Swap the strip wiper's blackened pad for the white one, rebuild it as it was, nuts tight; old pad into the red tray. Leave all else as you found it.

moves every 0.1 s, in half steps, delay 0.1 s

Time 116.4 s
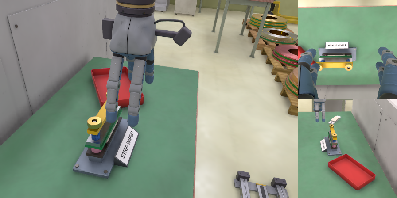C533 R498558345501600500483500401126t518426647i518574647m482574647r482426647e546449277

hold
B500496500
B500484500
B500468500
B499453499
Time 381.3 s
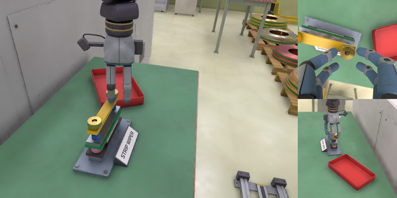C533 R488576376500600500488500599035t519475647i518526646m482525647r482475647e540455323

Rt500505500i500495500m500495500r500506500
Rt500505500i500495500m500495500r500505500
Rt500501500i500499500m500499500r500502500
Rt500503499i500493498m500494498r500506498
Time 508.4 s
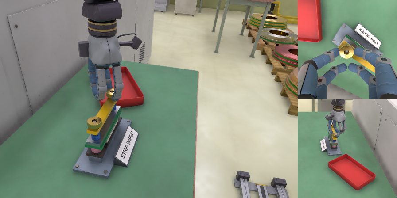C533 R479576374500600500536500407028t519477647i518522646m482510643r482490643e536457323

R500500516498604500500t500494500i500507500m500511502r500489502
R502500516498606500500t500493499i500507500m500514502r500486502
R506500515500606500500t500496500i500504500m500513503r500487503
R508502515500608498500m500509502r500491502
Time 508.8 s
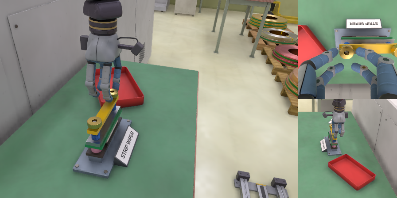C533 R479576377499600500466500406040t519471646i518528646m482521645r482479645e535458325

R510500513498608498500t500501500
R511500511498606500500r500497501
R515500508500606500500
R515500504500606500500m500501500
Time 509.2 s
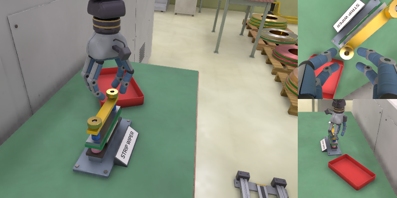C533 R481576380500600500411500454040t519472647i518528646m482527646r482473646e536458326

R516500502500608500500
R516500500500608500500
R516500496498606500500
R515500494498606500500
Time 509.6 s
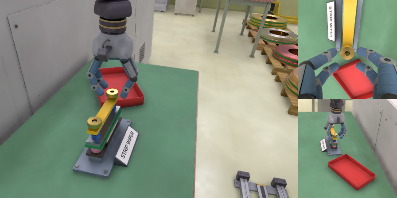C533 R484576380500600500404500528040t519472646i518528646m482528646r482472647e538457325

R513500490498608500500
R511500489500600500500
R505500493500564500500
R502500498500526498500
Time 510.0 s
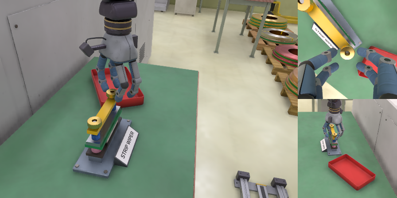C533 R487576378500600500445499583040t519472646i518528646m482528646r482472647e540456324

R500500500
R500500498500500500500
hold
hold
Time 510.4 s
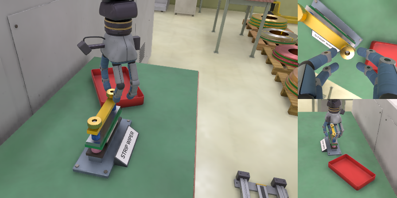C533 R487576378500600500449500586040t519472646i518528646m482528646r482472647e540456324

Rt500501500i500499500m500499500r500502500
Rt500505500i500495500m500495500r500505500
Rt500508500i500492500
Rt500505500i500496500r500505500
Rt500505500i500496500m500495500r500505500
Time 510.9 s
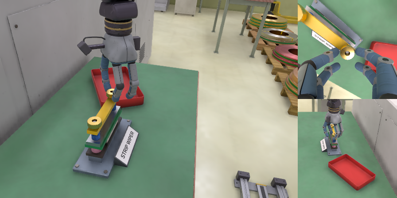C533 R487576378500600500449500586028t519478646i518523646m482523646r482477647e540456324

Rt500504500i500496500r500505500
Rt500501500m500496500
Rt500504498i500494498m500496498r500505498
Rt500508497i500488496m500490496r500510496
Rt500512496i500484494m500486495r500514494
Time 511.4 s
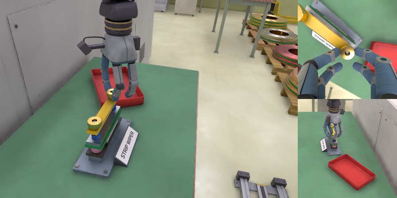C533 R487576378500600500449500586026t519479646i518521647m482518645r482483646e540456324

R500500500500498500500m500489496
R500500502500490500500t500512496i500483494m500492498r500508497
R498500504500480500500r500504499
R496500504500460500500
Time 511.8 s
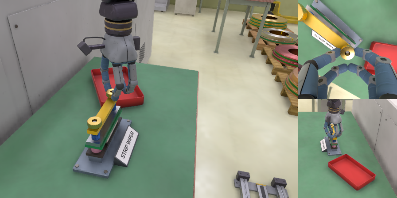C533 R487576378500600500445500584024t519481646i518520646m482507642r482494641e539456324

R493500507500440500500m500498499
R491500507500416500500t499511497i500485495r500501500
R487500508500400500500t499510497m500500499
R487498508502392502500t499509497i500487496m500501500r500500501
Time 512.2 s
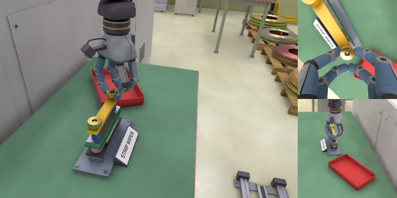C533 R485576379500600500414500550023t520481646i518520646m482507642r482494642e538457325

R485498508502390502500t499507498i500489497m500503501r500498501
R485498506502388502500t499506498i500492498m500504502r500496502
R482500500502388500500t499505498i501493498m500505502r500495501
R483500496502390500500i501494498m500505502r500495502
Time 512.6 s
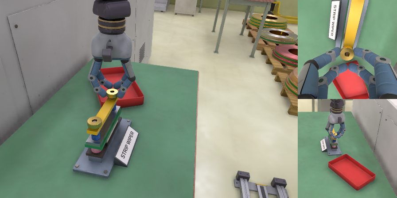C533 R482576380500600500403500476025t520480647i518520647m482510643r482491643e537458326

R485500492502390500500t499504498i501495498m500505501r500495501
R487498489502390502500t499507498i501494498m500501500r500499500
R490500485500390500500t499510497i501488496m500495498r500505498
R492500485500390500500t499512496i501485495m500491497r500508497
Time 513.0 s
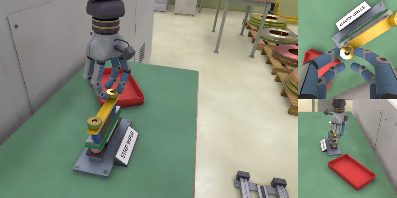C533 R480576379500600500439500421025t519479647i518521646m482515645r482487645e536458325

R494500485500390500500t499514495i501484494m500490496r500509496
R500498482502390502500t499513496i501484495m500494498r500506498
R498500484502394502500t499512496i501486496m500498500r500502500
R500500486500410500500t499511496i501488496m500500501r500500501
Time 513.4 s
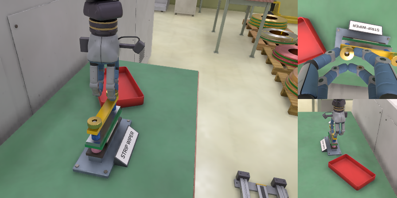C533 R479576375500600500520501402024t519480647i518519646m482507642r482494642e536457323

R505500489500430500500t499510497i501489497m500502501r500498501
R505500493500460500500t499508497i501491497m500504501r500496501
R502500498500484500500t499506498i501493498m500505502r500495502
Ri501495499m500506502r500494502
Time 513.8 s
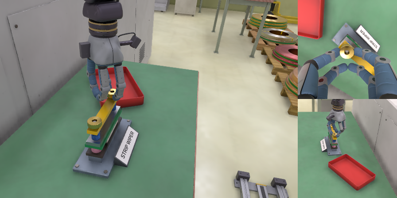C533 R480576373500600500558500418024t519479647i518520646m482510643r482491643e536457322

Ri501494498m500503501r500497501
R500500500500502500500t500506498i501494498m500500499r500500499
R500500500500506500500t500502499i500498499m500498499r500502499
R500500500500514500500t500499500i500501500
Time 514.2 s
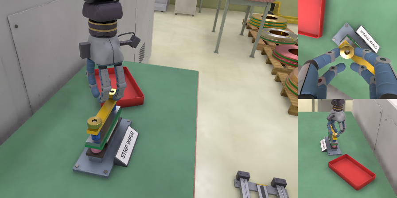C533 R480576373500600500558500418025t518479647i518520647m482513645r482488644e536457322

R498500504500528500500m500500501r500500501
R497500506500546500500t500499500i500501500m500501500r500499500
R497500510500574500500i500501500m500502500r500498500
R498500514498598500500t500497500i500503500m500504500r500496500
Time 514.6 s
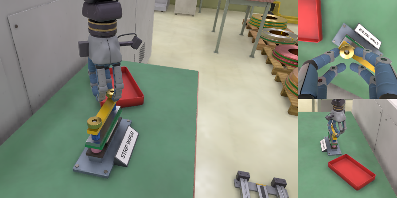C533 R479576374500600500536500407029t518477647i518522647m482513644r482489644e536457323

R500500518498612500500t500494499i500507500m500510501r500489501
R502500518498616500500t500493500m500512502r500486502
R506500515500616498500t500497500i500504500m500511502r500488502
R510502515500616498500
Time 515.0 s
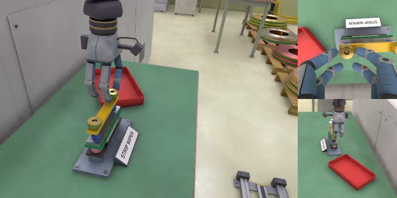C533 R479576377499600500460500408041t518471647i518528647m482522645r482478645e535458325

R512502513500616500500m500504501r500496501
R515500510498616500500
R517500506498616500500
R517500504500616500500
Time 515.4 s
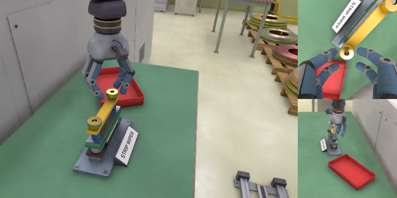C533 R482576380500600500406500466040t518471647i518528647m482527647r482473647e537458326

R516500500500616500500
R518500496498616500500
R517500494498616500500
R515500490500616500500
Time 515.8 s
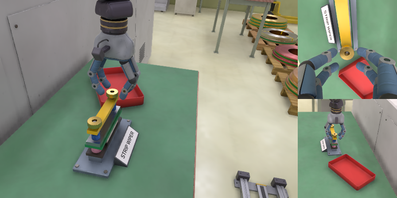C533 R485576380500600500411500545040t518471647i518528647m482527647r482473647e539457325

R511500487500616500500
R508500485498616500500
R506500483498616498500
R502500484498616498500
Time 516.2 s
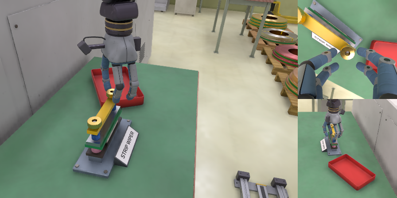C533 R487576377499600500462500592040t518471647i518528647m482527647r482473647e540456324

R498500482500616500500
R496500482500616500500
R492500483498616500500
R488502487498616500500
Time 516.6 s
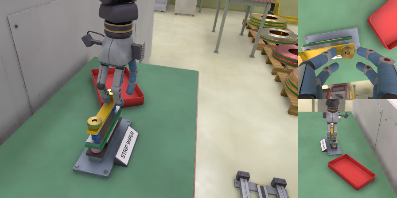C533 R487576373500600500550500587040t518471647i518528647m482527647r482473647e540455321

R487500489500616500500
R483500492500616500500
R483500496498616500500
R482500498498616500500
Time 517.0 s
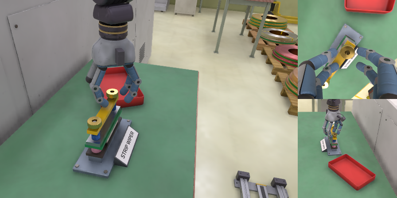C533 R484576371500600500597500523040t518471647i518528647m482527647r482473647e539455321

R482500502498616500500
R484500504500608500500
R491500505500570498500
R496500500500528500500
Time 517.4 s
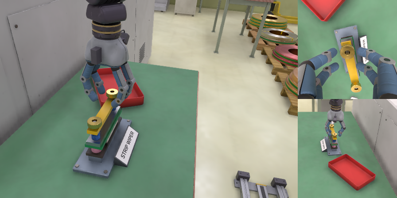C533 R481576372500600500586501449040t518471647i518528647m482527647r482473647e537456321

hold
R502500500500500500500
hold
hold
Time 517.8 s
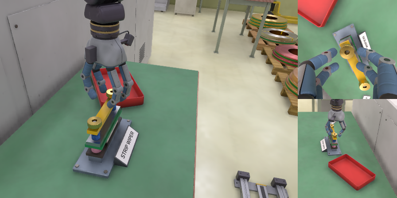C533 R481576372500600500583500445040t518472647i518528647m482527647r482473647e537456322

Rt500502500i500498500m500498500r500502500
Rt500506500i500495500m500495500r500505500
hold
Rt500506500i500495500m500495500r500505500
Rt500506500i500495500m500495500r500505500
Ri500495500m500495500r500505500
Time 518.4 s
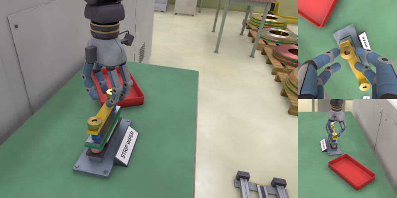C533 R481576372500600500583500445029t518478647i518523647m482522647r482478647e537456322

Rt500503499i500496499m500496499r500504499
Rt500507497i500490497m500491497r500509497
Rt500512495i500484494m500486494r500513494
R502500498500490500500m500488495
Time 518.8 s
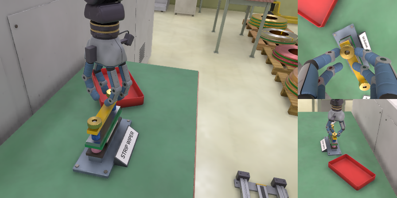C533 R481576372500600500583500445025t518479647i518521647m482515645r482485645e537456322

R504500498500478500500t500514496i500483494m500490497r500510497
R506500497500460500500m500496499r500505499
R508500497500440500500
R514500496500414500500t500511496i500486495m500499500r500501500
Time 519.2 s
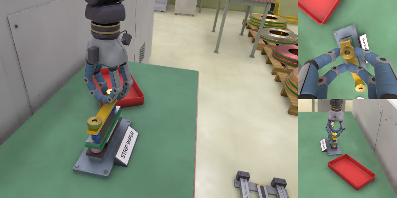C533 R482576372500600500593500463024t519480647i518520646m482506642r482493642e537456321

R516500498500394500500t499508497i500489497m500503501r500497501
R518500502502384500500t499506498i500491498m500505502r500495502
R517498506502380500500t499505498i500494498m500507502r500493502
R515498510500380500500t499504498i500495498m500506502r500493502
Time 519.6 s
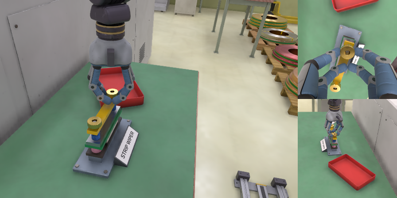C533 R485576372500600500594500534025t519480647i518521647m482510643r482490643e539455321

R514500513500382500500t499504499m500505502
R512500515500382502500t500506498i501491497m500499500r500501500
R508500515500380502500t500510497i501485496m500493498r500507498
R502500518502380500500t500512496i501483495m500490496r500510497
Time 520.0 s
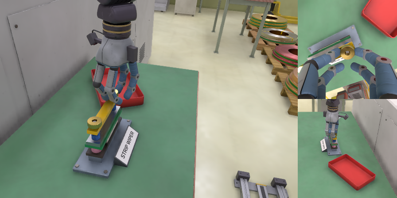C533 R488576374500600500538500592025t519480647i518521646m482514645r482486645e540455322

R500500518502382500500t500510497i501486496m500494498r500506498
R500500516502382500500t499509497i501487496m500499499r500502499
R496500517500382500500t499508498i501489497m500503501r500498501
R489500513500380500500t499506498i501491498m500505502r500495502
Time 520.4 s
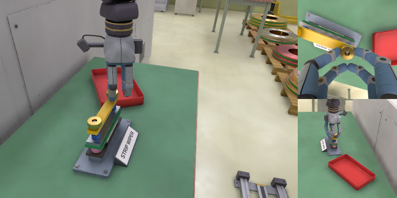C533 R487576378500600500458500591024t519481647i518521647m482507643r482492643e539456324

R489500513502380500500t499505498i501494498m500506502r500494502
R485500510502380500500t499504498i501495498m500506502r500494502
R483500508502380500500t499503499i501495498m500505501r500495501
R482500504500382500500t499504499i501494498m500502501r500498501
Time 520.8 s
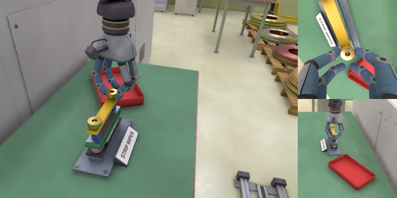C533 R485576380500600500405500530025t519480647i518521647m482514645r482487645e538458326

R482498498500382500500t500505499i501493498
R481498496500382502500t500508498i501490498m500496499r500504499
R483500492502382502500t500507498i501492498m500497499r500503499
R485500490502382502500i501493498
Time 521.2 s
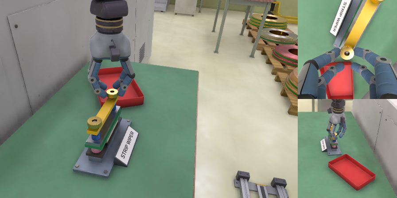C533 R481576379500600500413500451024t519479647i518520646m482514645r482487645e536458326

R486500485502380500500i501493498
R492500483500380500500t499506498i502495498m500502500r500498500
R492500483500382500500i502495498
R498500482500382500500i502496499r500498501
